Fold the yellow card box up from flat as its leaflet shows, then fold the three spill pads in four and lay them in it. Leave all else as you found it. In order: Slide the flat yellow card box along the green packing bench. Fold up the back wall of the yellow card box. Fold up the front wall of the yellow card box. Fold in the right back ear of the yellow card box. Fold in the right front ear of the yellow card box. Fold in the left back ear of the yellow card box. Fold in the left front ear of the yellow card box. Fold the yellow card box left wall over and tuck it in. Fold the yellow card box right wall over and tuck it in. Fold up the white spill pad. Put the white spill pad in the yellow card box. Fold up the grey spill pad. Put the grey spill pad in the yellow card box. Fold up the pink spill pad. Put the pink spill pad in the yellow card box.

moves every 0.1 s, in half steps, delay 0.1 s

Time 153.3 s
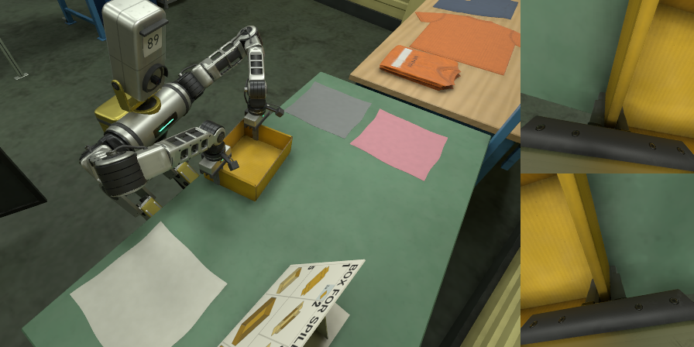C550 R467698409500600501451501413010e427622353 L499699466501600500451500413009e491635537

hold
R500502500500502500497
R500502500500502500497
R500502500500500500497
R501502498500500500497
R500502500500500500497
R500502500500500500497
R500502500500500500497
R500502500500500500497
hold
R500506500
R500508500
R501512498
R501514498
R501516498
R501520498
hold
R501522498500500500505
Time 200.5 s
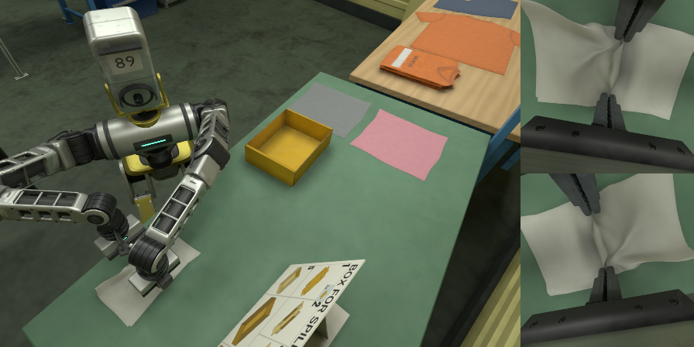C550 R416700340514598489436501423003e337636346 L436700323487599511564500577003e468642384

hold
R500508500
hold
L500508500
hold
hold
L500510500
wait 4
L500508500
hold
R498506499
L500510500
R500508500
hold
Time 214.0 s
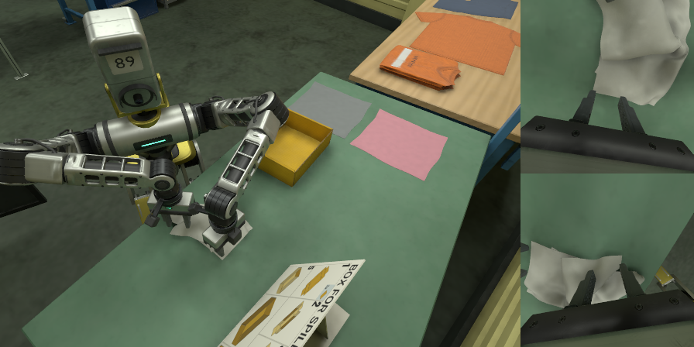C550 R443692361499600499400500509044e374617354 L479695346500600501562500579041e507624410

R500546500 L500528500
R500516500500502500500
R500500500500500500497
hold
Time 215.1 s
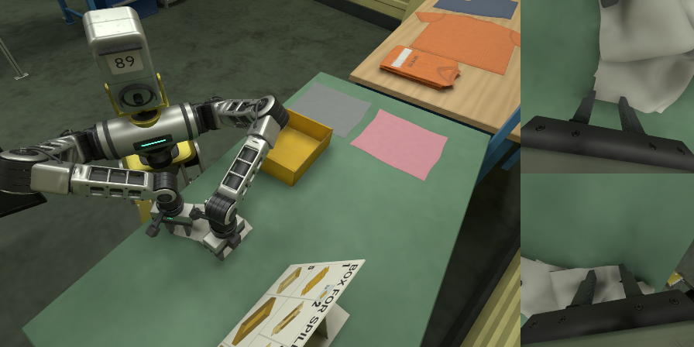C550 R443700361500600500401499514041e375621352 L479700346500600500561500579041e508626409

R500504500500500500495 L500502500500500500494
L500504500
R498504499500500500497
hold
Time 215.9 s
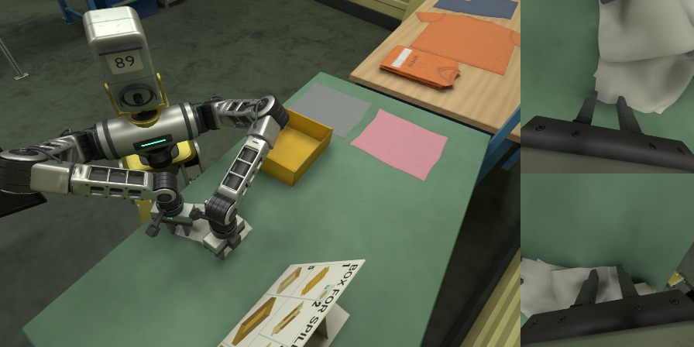C550 R443700361500600500401500514029e375621352 L478700346500600500561500579035e508626409

R498504499499500502497
L500504500500500500497
hold
hold
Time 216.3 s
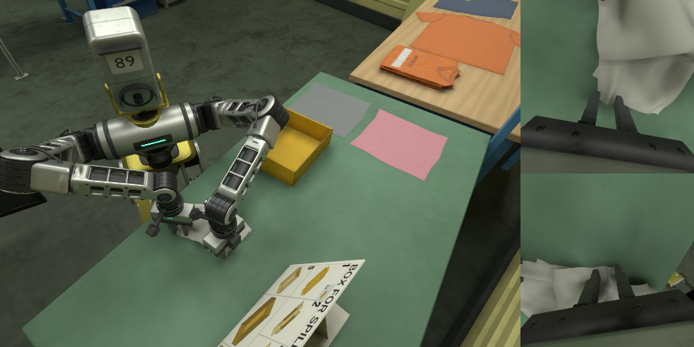C550 R443700361500600500401500514026e375621352 L478700346500600500561500579026e508626409

R500504500502500501496 L500506500500500500496
hold
L502504501
R498504499499500502500
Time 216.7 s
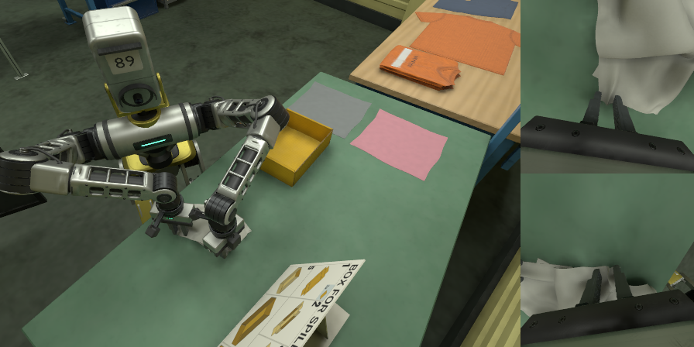C550 R443700361500600500401500514022e375621351 L478700346500600500561500579022e508626409

hold
hold
R500506500
L500506500
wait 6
L500504500
R498504499
L500506500
R498506499
hold
hold
hold
hold
R500504500
hold
L500504500
R498506499
hold
R498504499 L500506500
hold
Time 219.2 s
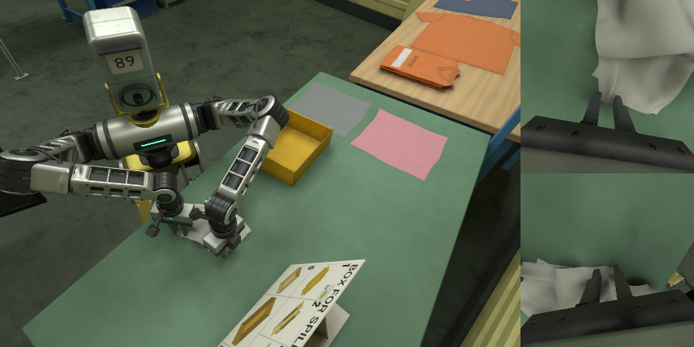C550 R443700361500600500401500514022e375621351 L478700346500600500561500579022e508626409

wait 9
L500504500
hold
L500506500
hold
hold
hold
hold
hold
hold
hold
L500504500
hold
R500506500499500502493 L500506500500500500493
hold
R498504499
hold
hold
hold
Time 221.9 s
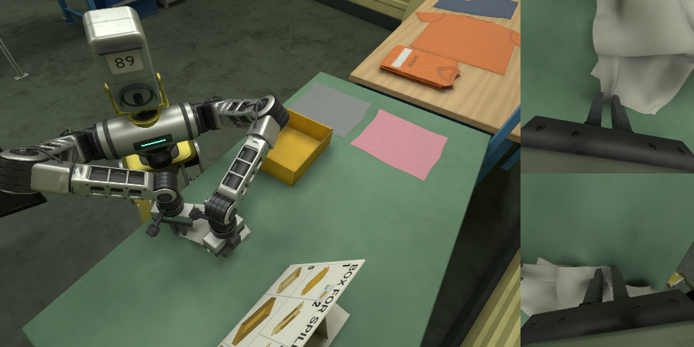C550 R443700361500600500401500514015e376621352 L478700346500600500561500579015e508626409

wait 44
R498504499502500501494 L502504501500500500494
hold
R500504500500500500497 L500506500
hold
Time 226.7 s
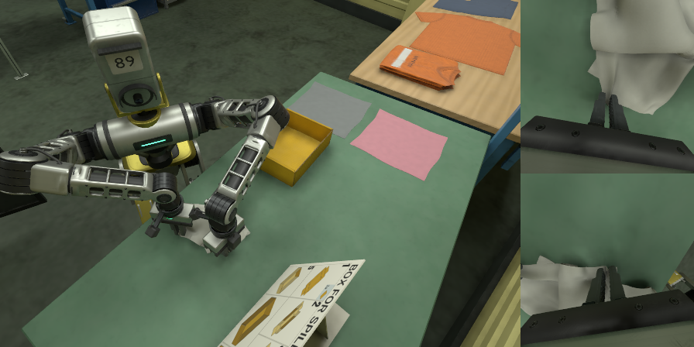C550 R443700361500600500401500514003e375621351 L478700346500600500561500579009e508626409

R500504500499500502506
hold
hold
hold
R500506500500500500497
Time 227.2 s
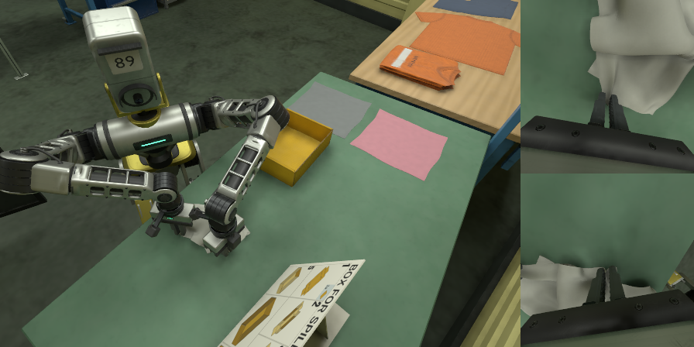C550 R443700361500600500401500514009e376621351 L478700346500600500561500579009e508626409

hold
R498504499500500500506 L500508500
hold
R500506500
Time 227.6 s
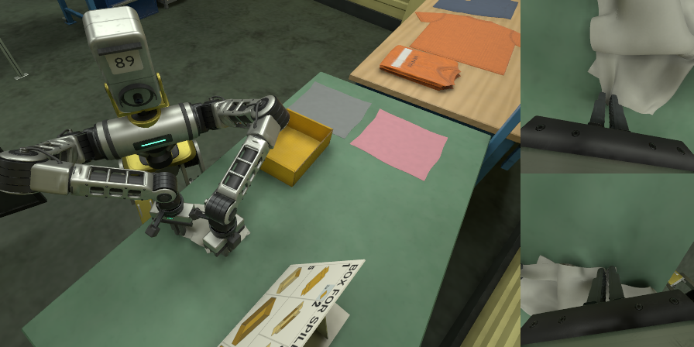C550 R443700361500600500401500514007e375621351 L478700346500600500561500579009e508626409

L500506500
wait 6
R500504500
hold
R500506500
hold
hold
hold
L500508500
hold
R500504500
L500506500
R500506500
hold
hold
hold
hold
hold
R500504500
hold
R500506500
hold
hold
hold
L500508500
hold
R500504500
L500506500
R500506500
hold
hold
hold
R500504500501500503495 L500506500500500500495
hold
R500506500
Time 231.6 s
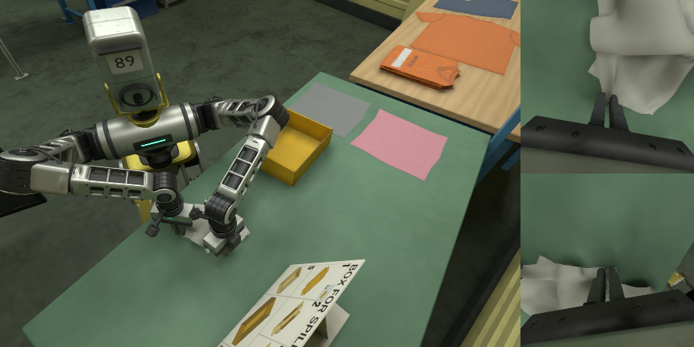C550 R443700361500600500401500514002e375621351 L478700346500600500561500579002e508626409

hold
hold
L502508501
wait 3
L500506500
R498508499
hold
R500506500
hold
L502508501
hold
hold
L500506500
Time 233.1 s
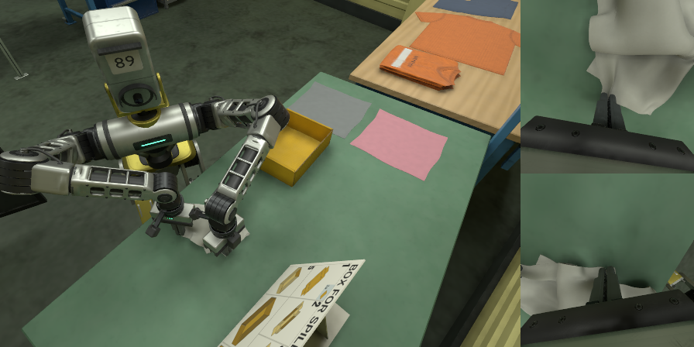C550 R443700361500600500401500514002e376621351 L478700346500600500561500579002e508626409

hold
hold
hold
hold
L502508501
hold
hold
hold
L500506500
hold
hold
hold
hold
L502508501
hold
hold
L500506500
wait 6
L502508501
hold
hold
L500506500
hold
hold
hold
hold
L502508501
hold
hold
hold
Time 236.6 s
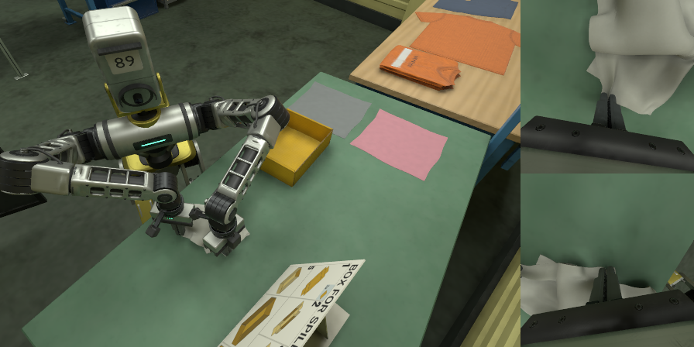C550 R443700361500600500401500514002e376621351 L478700346500600499562501579002e508626409

hold
R500480500500500500500 L502478501503498499500
R498456499500498500500 L503450499503494499500
R498440495497494497500 L499438497499486497500
R493442489495490496500 L500446500495478496500
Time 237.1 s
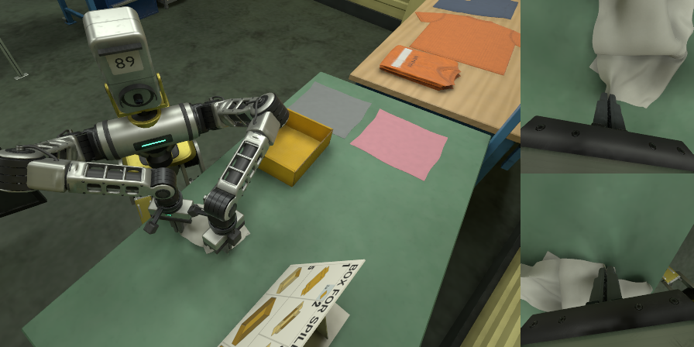C550 R442694361500600500401500513002e374620352 L479694346500600500559500581002e507625410

R488448481494488498500 L501452498492474497500
R481452474494488498500 L503456499494474498500
R476454470495488496500e462488506 L503460499495474496500
R476456466495486496500 L501462498495474496500
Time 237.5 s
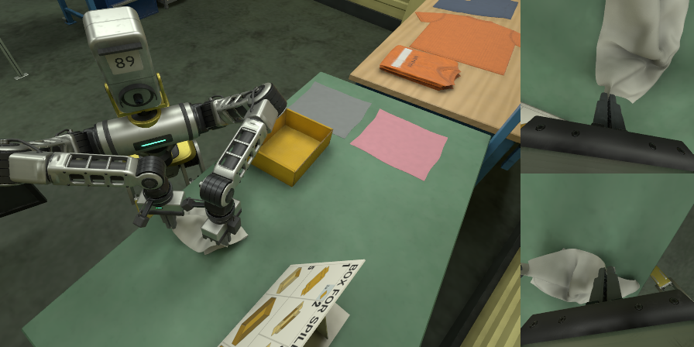C550 R439683356503600496400503505002e368617353 L479683345503600496543502590003e506619413

R478458465495486496500 L500464500493474495500
R480458465492488497500 L503464499492474497500
R482456466492486497500 L503462499492474497500
R484454467492484497500 L501460498492476499500
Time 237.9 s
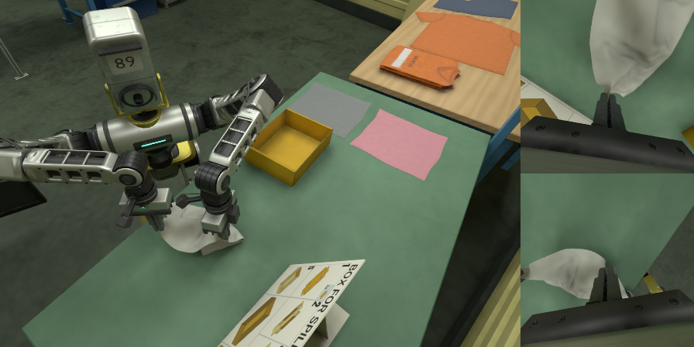C550 R435674349506599492400506494002e360616354 L479675345507599492525506597003e503615416

R487454464491484497500 L499462497490476499500
R490454462489482496500e482492509 L501462496490476499500
R492454463490482499500 L501462496490476499500
R492454463490482499500 L501462498490474499500
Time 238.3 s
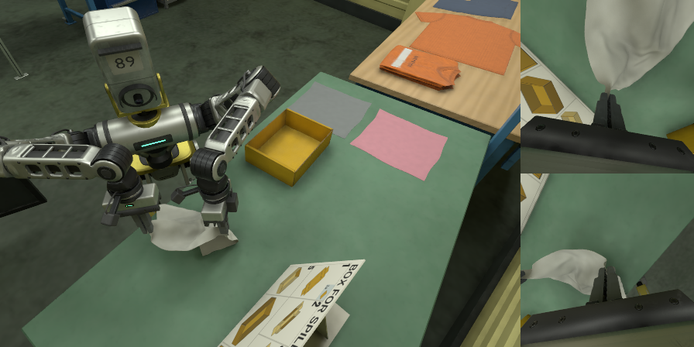C550 R432664341510599486402507481002e355615355 L479667345510599487507513599003e501611419

R494454462491482497500 L501462498490474499500
R496454463491484497500 L501462498490476499500
R497454461491484497500 L501464498490476499500e495490509
R499454461489482496500 L503464499490476499500e494492506
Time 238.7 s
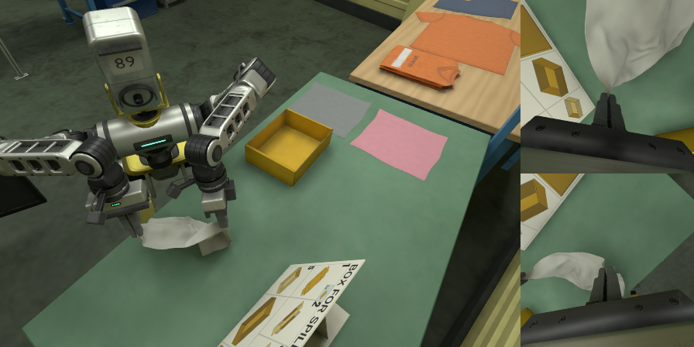C550 R431654333514597481405507469002e354614355 L480659344514597481489520597003e498607422

R497454461489482496500 L503464497490476499500
R499454461488482498500 L501462498491474497500
R503454461488484498500 L501462498488476498500
R506456460488484498500 L503462497485478499500e497492509
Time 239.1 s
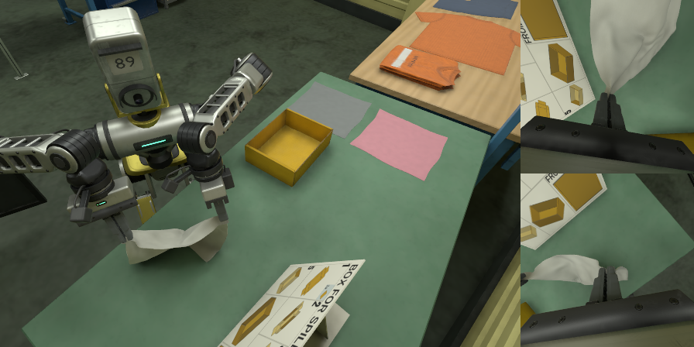C550 R431644325519595475411506456002e353614356 L480651344519595477472528592003e495604424

R510458459486486497500 L504464495485478499500e502498505
R513458456486486497500 L505464493485478499500
R517458457486486497500 L505464493485478501500
R519460458486486497500 L505462493483478500500
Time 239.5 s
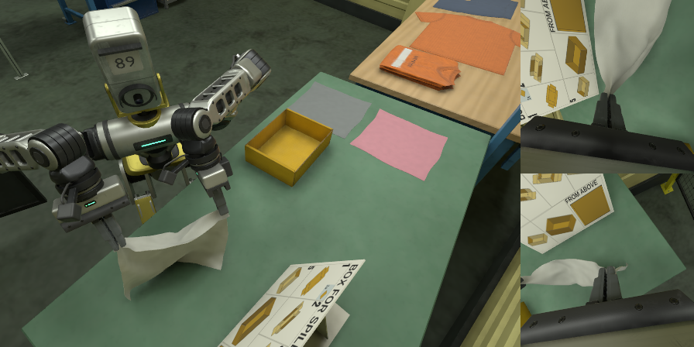C550 R433634316524592469416504446002e357613356 L481643343524592470458538582003e495603425

R522462457486486497500 L505464493484478498500
R521464459488488498500 L505466493485478499500
R513478475492492497500 L503478497
hold
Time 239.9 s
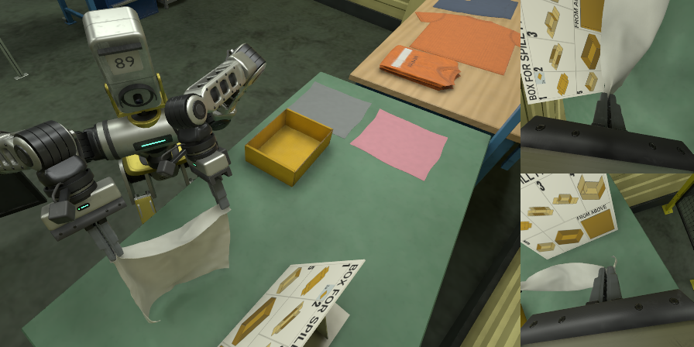C550 R437626307528589464421500438002e365613356 L482635341529589464446546570003e491600427

L500500500500500500500
hold
R500500500
hold
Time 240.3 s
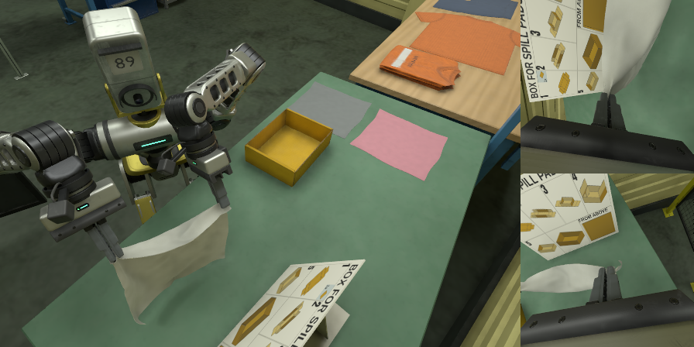C550 R437626307529588463422500438002e365613356 L482635341529589464445546570003e491600427

hold
R500500500
hold
hold
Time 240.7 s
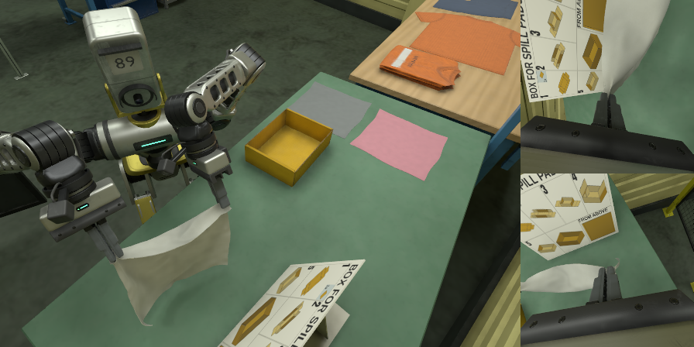C550 R437626307529588463422500438002e365613356 L482635341529589464445546570003e491600427

hold
hold
hold
hold
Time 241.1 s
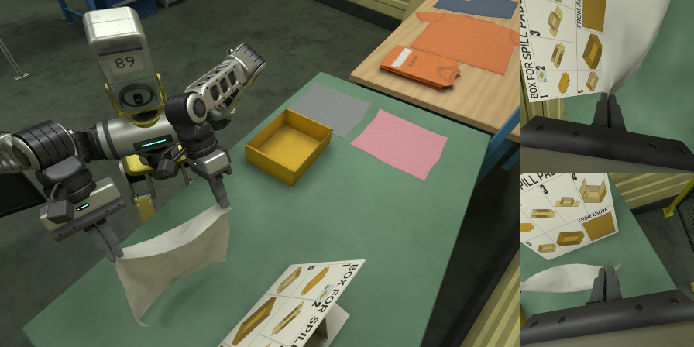C550 R437626307529588463422500438002e365613356 L482635341529589464445546570003e491600427

hold
hold
hold
hold
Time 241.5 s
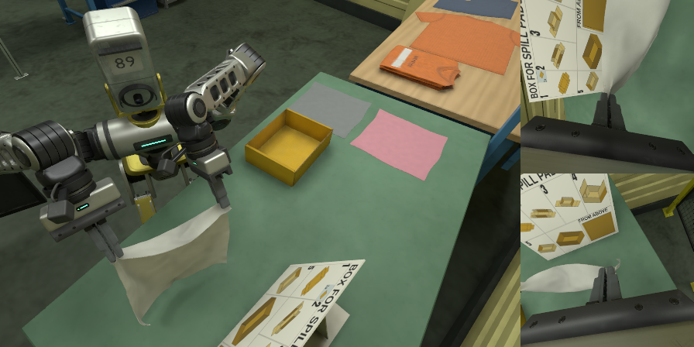C550 R437626307529588463422500438002e365613356 L482635341529589464445546570003e491600427

hold
hold
hold
hold
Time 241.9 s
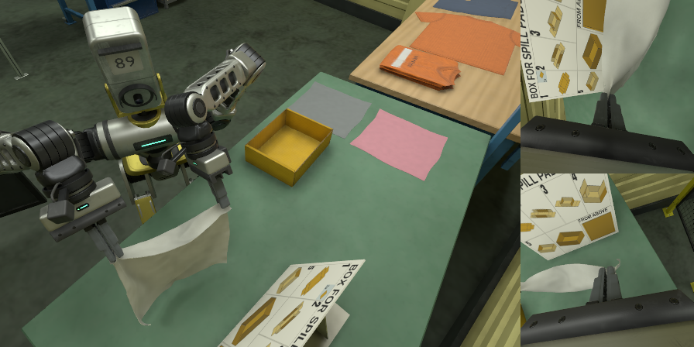C550 R437626307529588463422500438002e365613356 L482635341529589464445546570003e491600427

hold
hold
hold
hold
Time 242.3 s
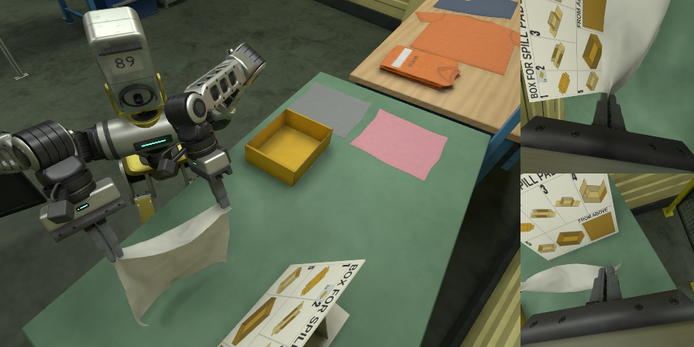C550 R437626307529588463422500438002e365613356 L482635341529589464445546570003e491600427

hold
hold
hold
R522500486496502494500 L519500490496498494500
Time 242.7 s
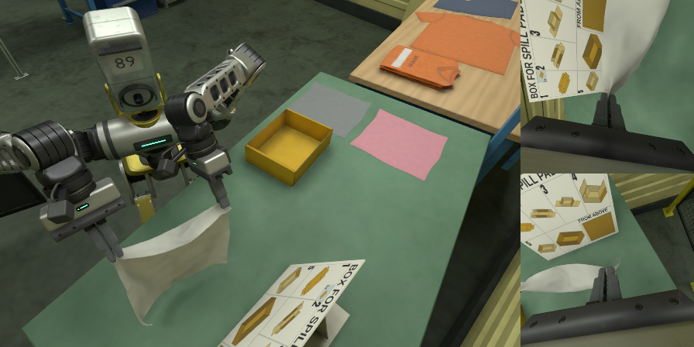C550 R437626307529588463422500438002e365613356 L482635341529589464445546570003e491600427

R543500475492502487500 L539502480491498490500e516508497
R553502470489504483500 L550502473489500488500e527516495
R553500470489504483500 L549500475488500487500
R551498469489504483500 L547500476488500487500
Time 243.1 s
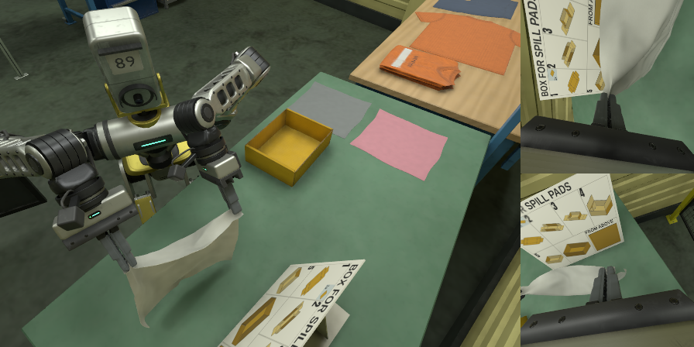C550 R446626302536583457420503440002e369614356 L490635337535584459449554567003e494602427

R553500470489504483500 L547500474488500487500
R553500470487504483500 L547500474488500487500
R548502472489502483500 L542502477489498490500e516512497
R528510482493502491500e509504499 L526510488494498494500e520514497
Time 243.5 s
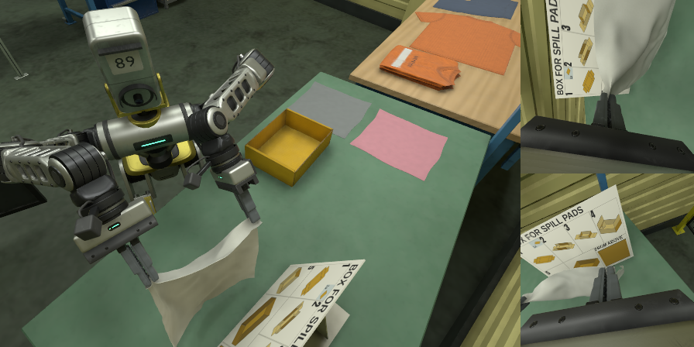C550 R457626295544574450419508442002e375616355 L500635332543576452454564561003e497603427

R508522496 L507522498499500497500e520514498
R493528508502500501500 L493528508503504499500
R486534514506500502500 L489534513506504502500
R482538521507500505500 L483538519509504503500
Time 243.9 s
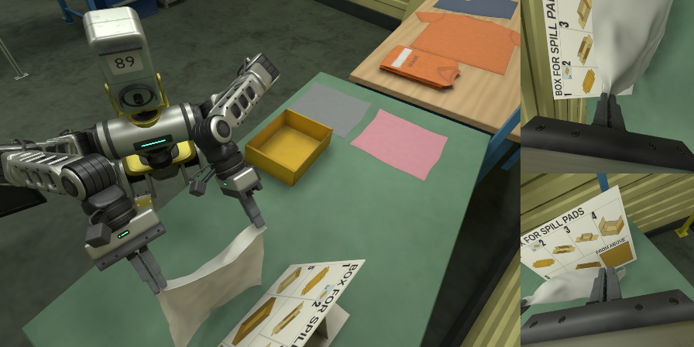C550 R458631295545573448419509442002e374617354 L501640332544575451456565561003e501606426

R476542526506500506500 L476542526512506502500
R470544532507500505500 L471544534510506501500
R465550539507500505500 L468546537509506503500
R462554542506498506500 L464548540509506503500
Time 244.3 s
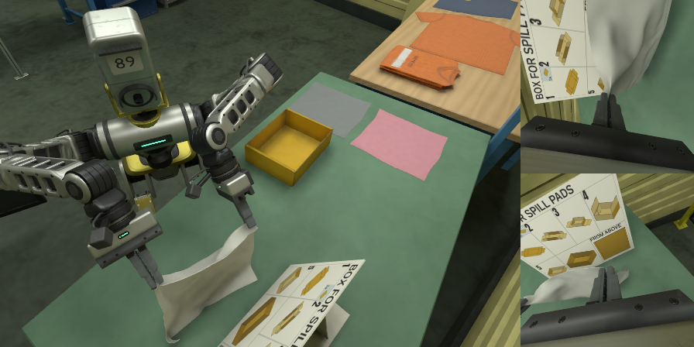C550 R453640301543576452419509443002e366618352 L496649338540580455457560568003e503607428

R462558542506498506500 L462552542509506503500
R461560545507500505500e449502501 L461554544509506503500
R458560547505500504500 L461556544509506503500
R457560549505500504500 L461556544509506503500
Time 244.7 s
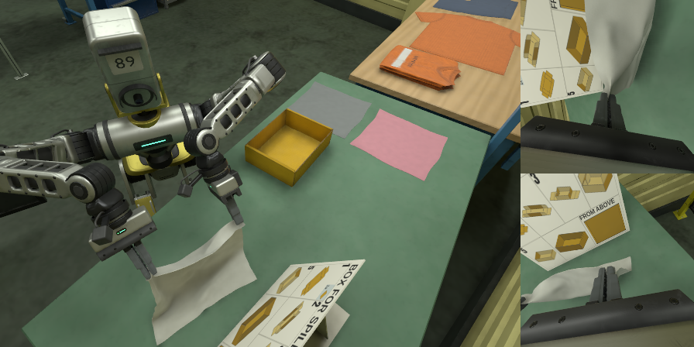C550 R444653310540580455418508443002e354619351 L488661347537583459459554573003e505607430

R458562547506500506500 L461556544509506503500e499498504
R457562549506500506500 L463556544509506503500
R455564550507500505500 L461554544509506503500
R455564550507500505500 L459554543509506503500e484488498
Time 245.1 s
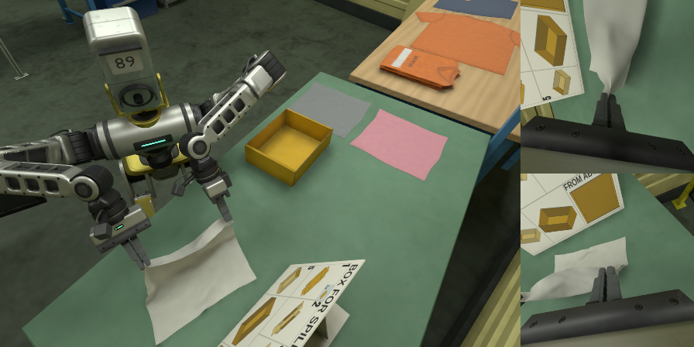C550 R435666321537583458418507443002e344621352 L480673356533587463461549578003e505607431

R455564550506500506500 L459556543509506503500e446460509
R455564550506500506500 L461554545509506503500e420446516
R454562552507500505500 L463550544509506503500e416452515
R454560552507500505500 L464546542509506503500e429466509
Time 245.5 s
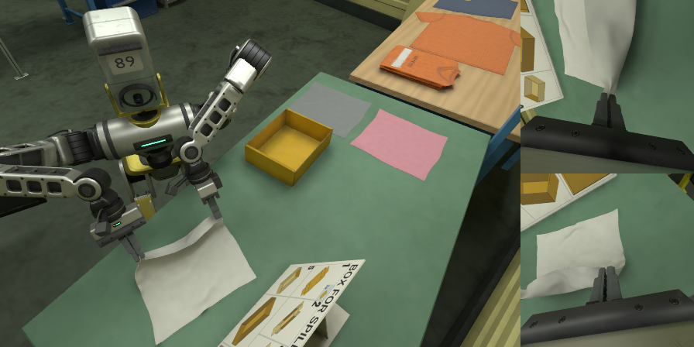C550 R426680331534586461418507443002e336625352 L471684366530590467464542583003e495600433

R455556550506500506500 L464542540509506505500e441478505
R458550547506500506500 L467536539509508505500e455486501
R461544544505500504500 L468530535509508503500e469490498
R466534537505498504500 L472524530509506503500e485498495
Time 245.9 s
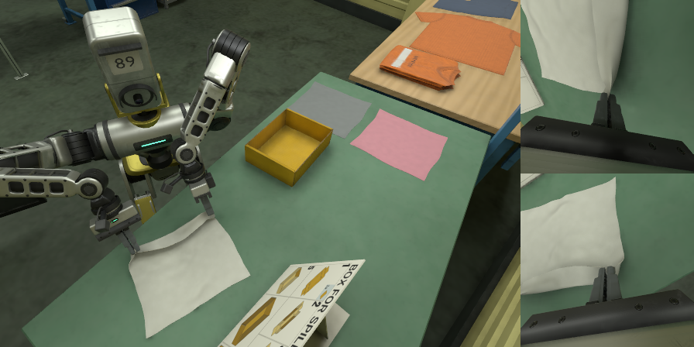C550 R416691342531588465418506444002e330628353 L464693374526592472467536587003e482594434

R472524530506498506500 L476518526509506505500e498502493
R481514523506500506500 L483512519509508505500e511504493
R486510516507500505500 L490506511509508505500e515506495
L495504507e512506496
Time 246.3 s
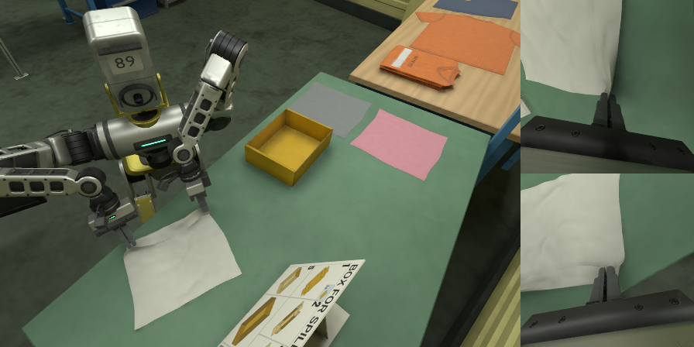C550 R411696348528591469418506444002e326630354 L459696379522595476471529591003e480594433

R497500503
L500500500
R500500500
hold
hold
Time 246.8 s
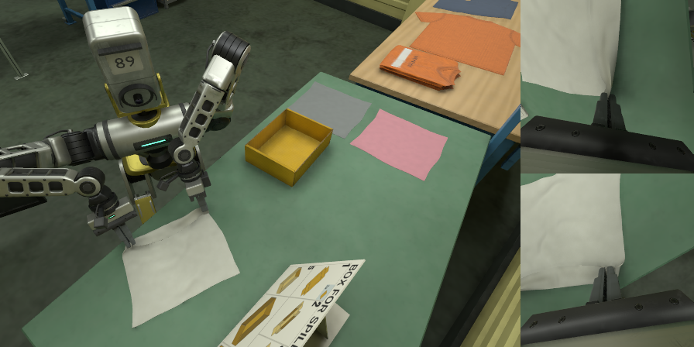C550 R410696349527591470418506443002e326631354 L459697380520595478471528592003e482595432

R503480497501502503500 L501484496503500503500
R505458493504504506500 L505470493504500506500
R508448488506502508500e514472509 L508466490504500506500
R511452481507502509500e519472507 L510468484504500506500
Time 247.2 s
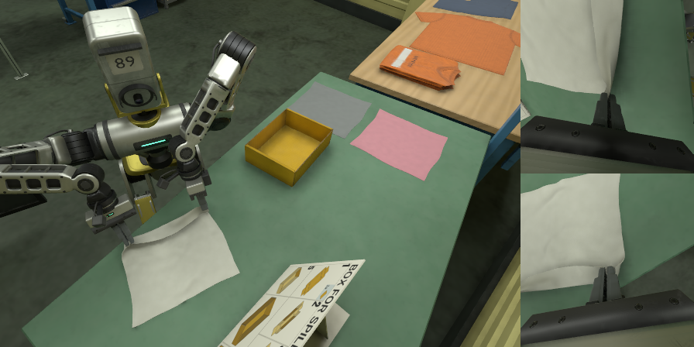C550 R411691348524593471417505445002e326629355 L460693379518596479471525592003e485595434

R516456474506502506500 L512470477504498506500e539518497
R518460468506502506500 L516474472504498506500e544524488
R520464462506502506500 L518476466504498506500e537522485
R523468459506502506500 L522478461504498506500e525518483
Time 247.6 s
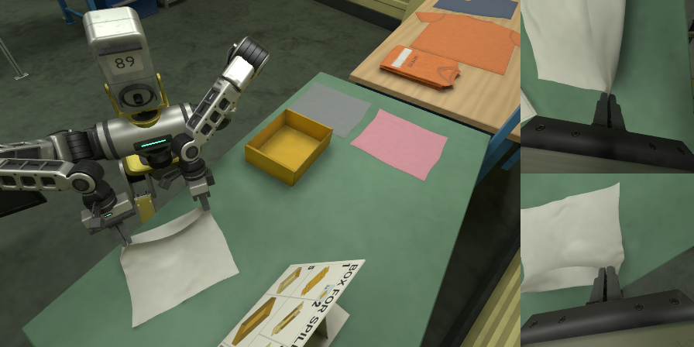C550 R414681342519595476416503446002e331624355 L462686374514597483469521593003e494599434

R527476454506504506500 L524484457505498504500e517518481
R528482451506504506500 L526488456505498504500e512518477
R529488447506502506500 L527492454504498506500
R529492447507502505500 L527496452504498506500
